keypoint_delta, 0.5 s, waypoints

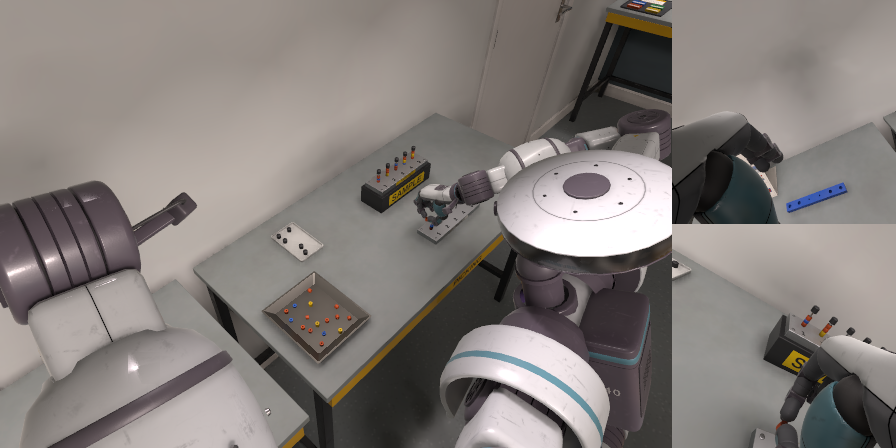R 278 1051 1103, -6 100 8, -57 -9 82, 0, tips 25 44 133, 28 70 135, 9 55 81. L -280 456 304, 0 100 0, 83 0 -56, 119, tips 21 14 152, 30 -130 154, 6 -130 154. Base. Camera 1130, -1 70 72, 100 2 0

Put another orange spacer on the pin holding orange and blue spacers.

R521502513500500503501500503t501504498i500497499m500500500 L500500501500499499500499499 B500500500
